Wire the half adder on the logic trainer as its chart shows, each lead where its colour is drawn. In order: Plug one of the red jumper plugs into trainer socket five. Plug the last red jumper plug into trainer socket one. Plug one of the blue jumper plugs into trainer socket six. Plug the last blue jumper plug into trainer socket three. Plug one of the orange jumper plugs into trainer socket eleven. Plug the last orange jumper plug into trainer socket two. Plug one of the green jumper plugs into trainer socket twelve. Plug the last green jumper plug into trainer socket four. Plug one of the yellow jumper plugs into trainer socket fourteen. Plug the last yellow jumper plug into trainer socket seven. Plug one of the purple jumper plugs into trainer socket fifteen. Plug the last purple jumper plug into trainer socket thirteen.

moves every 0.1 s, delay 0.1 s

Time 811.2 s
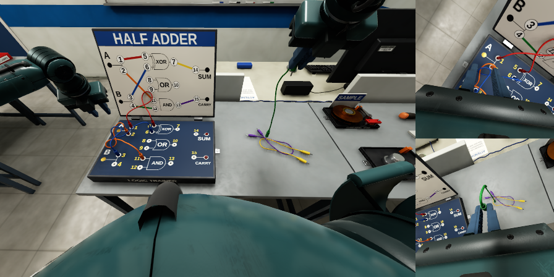C549 R551541343505585553600500490010e617516293 L403590356486593533592500539030e381540269 E487550

R477497498501493500500e490490509
R476497498501493500500e490491510
R472497498501492500500e486489512
R465497498501490500500e483487514
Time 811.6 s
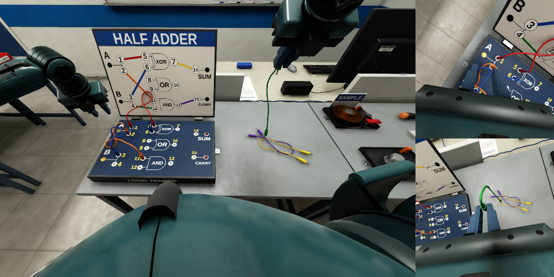C549 R538539342498584555600500503010e612512298 L403590356486593533592500539030e381540269 E487550

R459497497502488500500e479485515
R456497496503487500500
R455497496503486501500
R456497497502486501500
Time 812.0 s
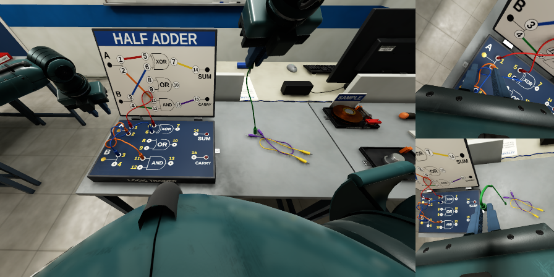C549 R519538341487582556597500523010e602505305 L403590356486593533592500539030e382540269 E487550

R460498497501488501500
R465498498502490501500
R471499498502492500500
R476500498501493500500
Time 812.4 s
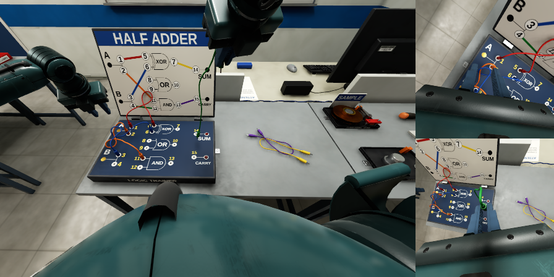C549 R506538340479580556594499535010e592503310 L403590356486593533592500539030e382540269 E487550

R477500498501493501500e487495505
R479500499501493501500
R483500499501495501500
R488500499501497501500
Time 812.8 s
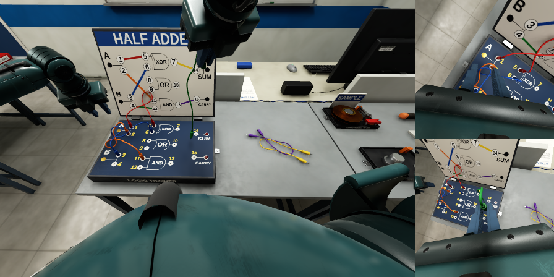C549 R497538339473579555590500544010e586501313 L403590356486593533592500539030e382540269 E487550

R494500500500498500500
hold
R500500500500500500500
hold
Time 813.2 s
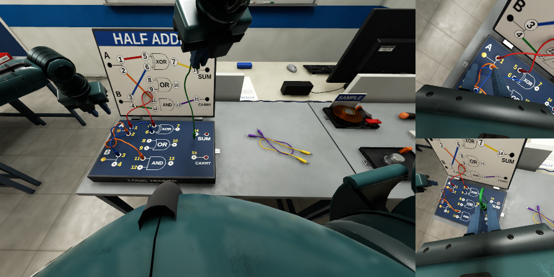C549 R495538339472579554589500546010e585501313 L403590356486593533592500539030e382540269 E487550

hold
hold
hold
hold
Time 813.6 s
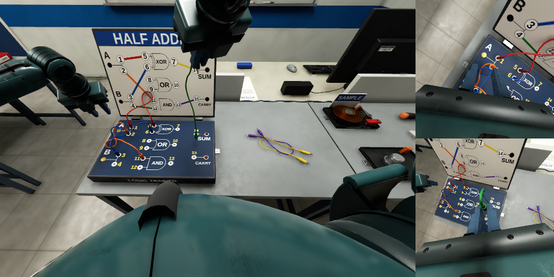C549 R495538339472579554589500546010e585501313 L403590356486593533592500539030e382540269 E487550

hold
hold
hold
hold
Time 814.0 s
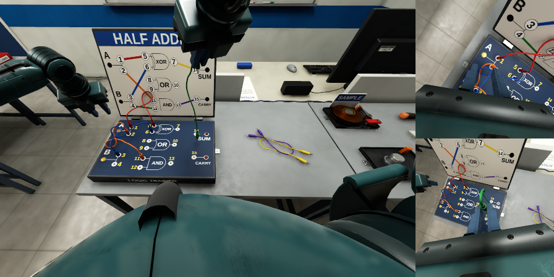C549 R495538339472579554589500545010e585501313 L403590356486593533592500539030e382540269 E487550

hold
R498509499
R496519498
R494527497
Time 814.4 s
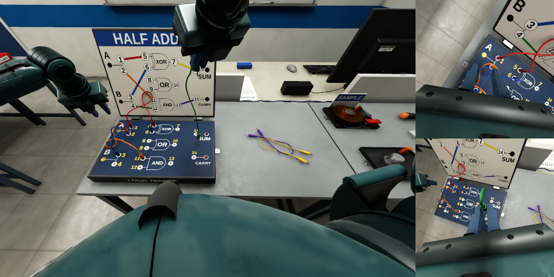C549 R494542339473579554589500545010e584502314 L403590356486593533592500539030e382540269 E487550

R493532496500499500500
R492535495
R491536495500499500500
R486534494500498500500e484509510
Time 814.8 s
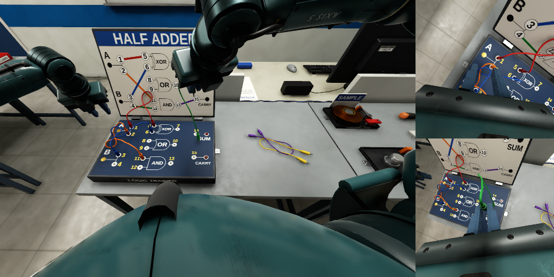C549 R490558336472579554588500547010e580508318 L403590356486593533592500539030e381540269 E487550

R479533493500498500500e477508511
R471531490500497500500e467509512
R464529488500496500500
R460526487500496500500
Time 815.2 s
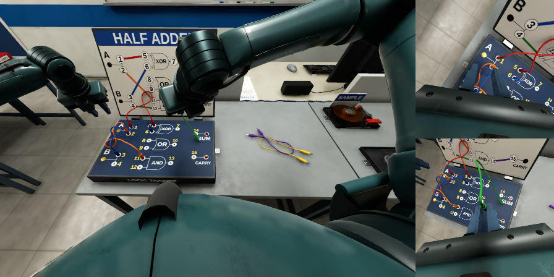C549 R479570332470579553586499550010e566511323 L403590356486593533592500539030e382539269 E487550

R459524487500495500500
R457524487500495501500
R458524487500496501500
R459526487500495500500
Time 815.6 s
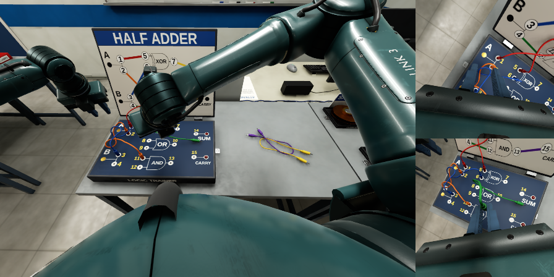C549 R460581327466579551583500556010e546517325 L403590356486593533592500539030e382539269 E487550

R460528487500495500500
R463531489500495501500
R467536490500495501500
R473540492500495500500
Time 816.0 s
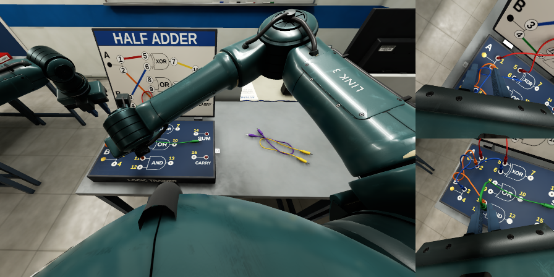C549 R444595322462579548579500562010e530527323 L403590356486593533592500539030e382539269 E487550

R479542494500495500500
R488535496500496501500
R494525498500497500500
R498513499
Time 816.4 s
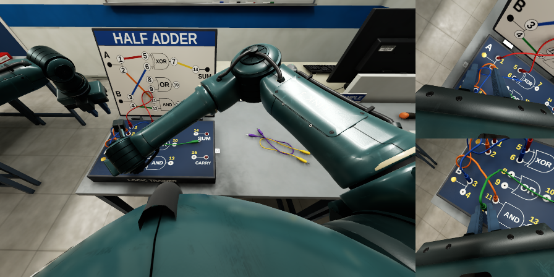C549 R437611319460579546574499567010e523537321 L403590356486593533592500539030e381539269 E487550

R499504500
hold
hold
hold
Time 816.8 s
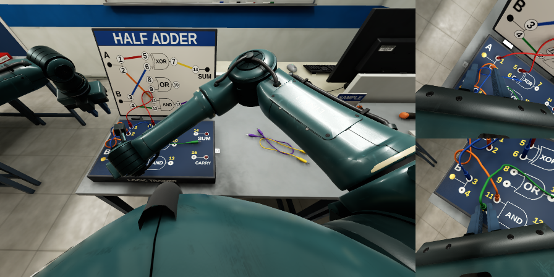C549 R437611319460579546574499567010e523538321 L403590356486593533592500539030e382539269 E487550

hold
R503501500
R506503499500500501500
R506506499
R503511500
R501514500
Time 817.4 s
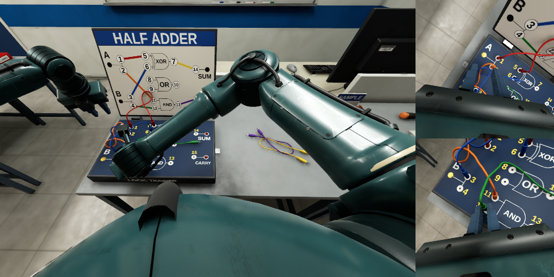C549 R439613319459579546574500567010e524539322 L403590356486593533592500539030e381539269 E487550

R500514500
R500511500
R500510500
R500510500
